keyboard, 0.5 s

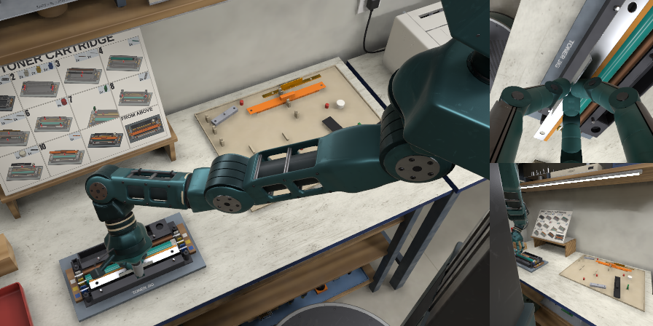R -217 1137 552, 1 100 1, -45 0 89, 0, tips 0 -10 153, 7 4 152, -7 4 152. Base. Camera 1252, 2 80 60, 100 -3 0

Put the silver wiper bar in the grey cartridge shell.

> f38 x1
